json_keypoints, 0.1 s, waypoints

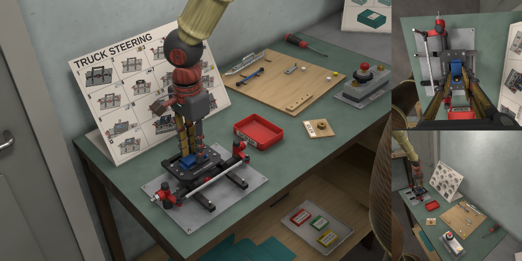R 467 391 967, 0 0 -100, 100 9 0, 29. Base. Camera -200 773 1621, 68 -40 -61, -55 -83 -7
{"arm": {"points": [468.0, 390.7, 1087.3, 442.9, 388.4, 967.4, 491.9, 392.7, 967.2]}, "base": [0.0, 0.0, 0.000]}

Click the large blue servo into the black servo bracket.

{"arm": {"points": [469.2, 391.6, 1089.4, 457.7, 390.4, 969.5, 478.4, 392.2, 969.3]}, "base": [0.6, 0.0, 0.000]}
